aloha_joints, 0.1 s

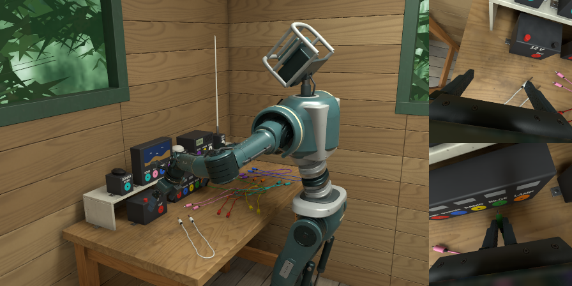R joints 47 16 -66 85 23 -78 60, 552 -49 869, 50 1 -87, 1 -100 0, 13. L joints 8 84 -24 119 59 -54 39, 439 397 964, 50 -1 -87, 0 -100 1, 110. Torso joints 465. Base. Camera -493 1423 1559, 53 -80 -26, -84 -55 -3
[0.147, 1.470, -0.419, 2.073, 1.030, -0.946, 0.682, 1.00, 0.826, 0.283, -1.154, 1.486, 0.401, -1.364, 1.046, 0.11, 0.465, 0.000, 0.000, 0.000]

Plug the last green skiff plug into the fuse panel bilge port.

[0.146, 1.469, -0.420, 2.072, 1.029, -0.944, 0.681, 1.00, 0.836, 0.275, -1.175, 1.454, 0.406, -1.343, 1.059, 0.00, 0.466, 0.000, 0.000, 0.000]
